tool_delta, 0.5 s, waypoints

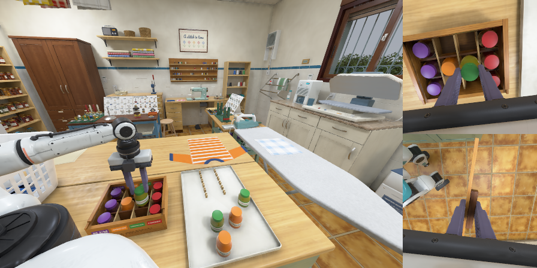R 402 247 -119, 0 100 0, 100 0 2, 19. L -243 418 390, 0 100 0, 98 0 19, 39. Base. Head 46 25. Camera 544, 0 42 91, 100 0 0

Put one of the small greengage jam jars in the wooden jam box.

R500500500500500500481 L500500547500500499490 B500500500 E499500
